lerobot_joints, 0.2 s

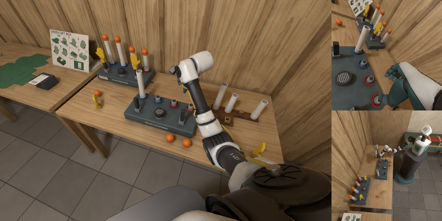R joints 31 21 102 15 -94 12, 550 -358 257, 2 0 -100, 98 -17 2, 49, tips 15 15 124, 21 79 126, 4 80 125, -12 79 122, -28 82 109. Torso joints 420. Base. Head -25 48. Camera 66 -37 721, 60 -28 -75, -42 -91 0
{"j1.pos": 31.0, "j2.pos": 21.4, "j3.pos": 101.9, "j4.pos": 15.1, "j5.pos": -94.1, "j6.pos": 11.7, "grip.pos": 52, "thumb_x.pos": 14.9, "thumb_y.pos": 14.7, "thumb_z.pos": 124.3, "index_x.pos": 20.9, "index_y.pos": 78.8, "index_z.pos": 125.5, "middle_x.pos": 3.9, "middle_y.pos": 79.6, "middle_z.pos": 125.0, "ring_x.pos": -12.1, "ring_y.pos": 79.5, "ring_z.pos": 121.8, "little_x.pos": -27.9, "little_y.pos": 81.6, "little_z.pos": 109.2, "t1.pos": 419.9, "forward.pos": 0.0, "left.pos": 0.0, "turn_left.pos": 0.0, "pan.pos": -24.9, "tilt.pos": 48.1}

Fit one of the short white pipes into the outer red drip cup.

{"j1.pos": 25.5, "j2.pos": 30.4, "j3.pos": 103.5, "j4.pos": 17.2, "j5.pos": -91.8, "j6.pos": 22.7, "grip.pos": 51, "thumb_x.pos": 15.0, "thumb_y.pos": 14.8, "thumb_z.pos": 124.3, "index_x.pos": 20.9, "index_y.pos": 79.7, "index_z.pos": 125.5, "middle_x.pos": 3.9, "middle_y.pos": 79.0, "middle_z.pos": 124.9, "ring_x.pos": -12.1, "ring_y.pos": 79.3, "ring_z.pos": 121.8, "little_x.pos": -27.9, "little_y.pos": 81.7, "little_z.pos": 109.2, "t1.pos": 419.9, "forward.pos": 0.0, "left.pos": 0.0, "turn_left.pos": 0.0, "pan.pos": -24.9, "tilt.pos": 48.1}
